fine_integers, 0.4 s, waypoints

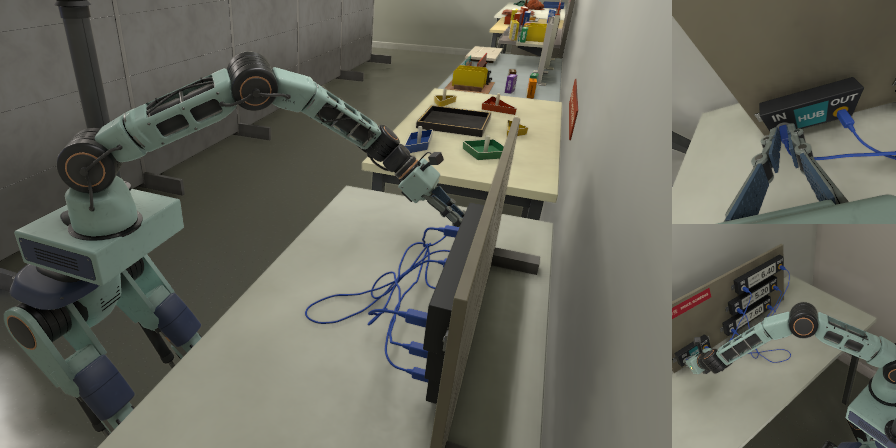R 737 405 85, 79 0 -61, 0 -100 0, 14. Base. Camera 845 -712 666, -32 82 -48, 93 38 2
73726,40514,8480,-28165,50,-13863,1360,0,0,0

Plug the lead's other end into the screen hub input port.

73653,40521,8516,-28224,-12,-13962,2781,-68,-37,5
